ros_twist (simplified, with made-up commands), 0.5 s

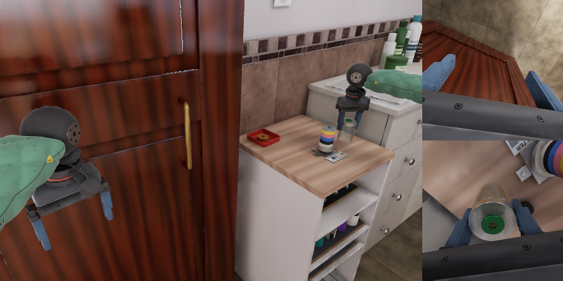R 712 -716 80, 0 1 -100, 53 85 1, 57. L 751 313 171, 0 0 -100, 0 100 0, 110. Base. Camera 244 397 596, 67 -57 -47, -65 -76 -1

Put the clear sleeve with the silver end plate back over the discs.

right_twist: {linear: {x: 0.004, y: 0.017, z: 0.155}, angular: {x: 0.00, y: 0.01, z: 0.02}}
right_gripper: {position: 0.054}
left_twist: {linear: {x: 0.000, y: 0.000, z: 0.000}, angular: {x: 0.00, y: 0.00, z: 0.00}}
left_gripper: {position: 0.110}
cmd_vel: {linear: {x: 0.000, y: 0.000}, angular: {z: 0.000}}
